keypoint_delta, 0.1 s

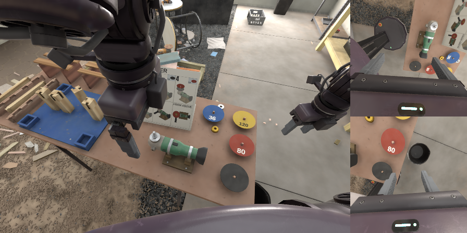R 398 443 275, 0 100 4, 100 -1 10, 57. L -60 256 172, 0 100 0, 24 0 97, 110. Base. Camera 723, 0 80 60, 100 0 0

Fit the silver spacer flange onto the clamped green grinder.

R529539482509501509500498502 L499499499439501501560501500 B500500500
